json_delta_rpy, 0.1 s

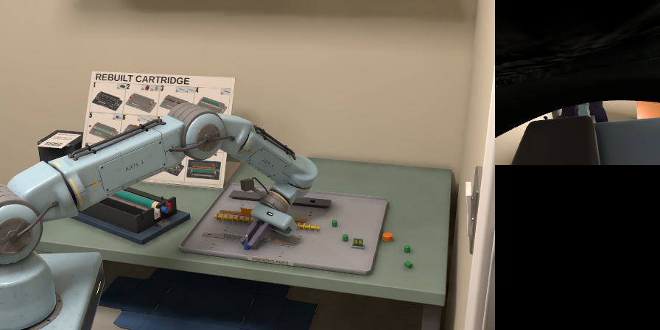R 487 292 800, -62 -57 -54, 68 -73 0, 12. Base. Camera 447 -1078 1529, 3 93 -37, 100 -4 -2

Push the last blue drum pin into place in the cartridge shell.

{"arm": {"position": {"x": -0.9, "y": 0.6, "z": 12.0}, "rotation": {"roll": 0.3, "pitch": 0.0, "yaw": 0.2}, "grip": 0.11}}
